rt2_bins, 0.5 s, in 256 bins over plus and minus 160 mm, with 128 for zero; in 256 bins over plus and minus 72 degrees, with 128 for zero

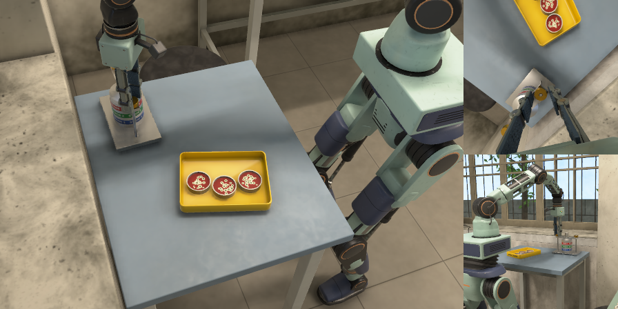R 650 -104 146, 0 -1 -100, 52 86 0, 39. Base. Camera 733 699 929, -24 -58 -78, -95 32 5

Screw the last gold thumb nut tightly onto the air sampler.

0 128 128 128 129 127 46 217 128 128 128
